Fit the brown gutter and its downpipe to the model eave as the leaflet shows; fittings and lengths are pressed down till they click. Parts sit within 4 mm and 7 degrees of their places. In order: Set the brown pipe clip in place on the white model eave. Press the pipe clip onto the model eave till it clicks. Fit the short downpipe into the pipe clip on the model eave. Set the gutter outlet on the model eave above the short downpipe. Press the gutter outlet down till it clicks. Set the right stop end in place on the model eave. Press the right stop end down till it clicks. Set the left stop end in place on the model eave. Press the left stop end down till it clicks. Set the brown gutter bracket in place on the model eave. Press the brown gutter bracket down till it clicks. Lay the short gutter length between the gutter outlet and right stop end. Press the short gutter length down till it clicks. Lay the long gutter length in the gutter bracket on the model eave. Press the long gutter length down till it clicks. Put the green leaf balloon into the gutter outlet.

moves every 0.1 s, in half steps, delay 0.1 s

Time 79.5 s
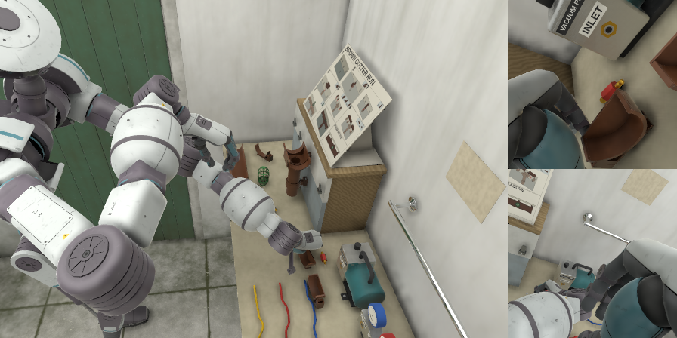C542 R480666441510599504598491482024t521536653i534580654m509580654e446629330 L550783454486588545405500470030t521476653i522408654m508445593e446704492

L499516497e500498494
hold
L500500500
R500500500 Lt500498500i500501500
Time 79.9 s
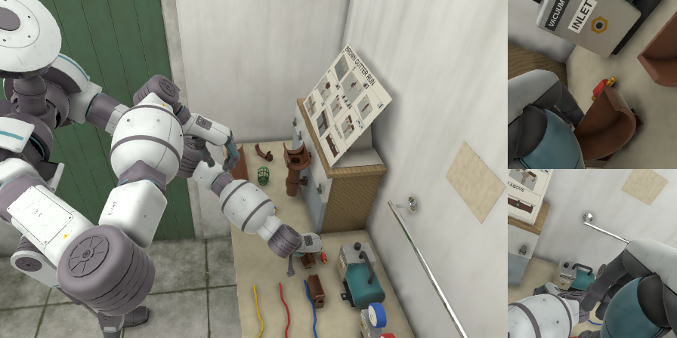C542 R480666441510599504598491482024t521536653i534580654m509580654e446629330 L550786453486588545405500470030t521476653i522408654m508445593e446703490

Lt500495500i501504500
Lt500495500
Lt500495500i500504500
Lt500496500i500504500
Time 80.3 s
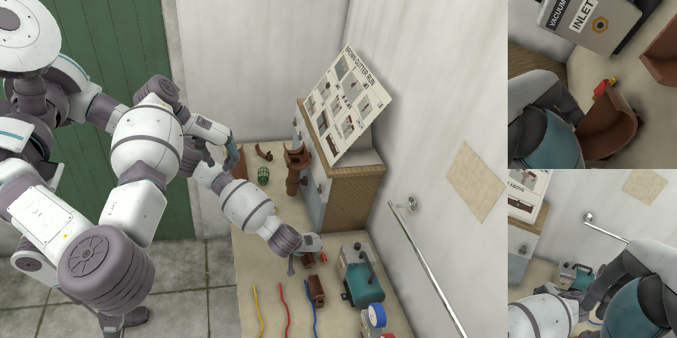C542 R480666442510599504598491482024t521536653i534580654m509580654e446629330 L550786453486588545405500470023t522472653i523411654m508445593e446703491

Lt500496500i500504500
Lt500496500i501504500
Lt500496500i501504500
Lt500496500i500504500
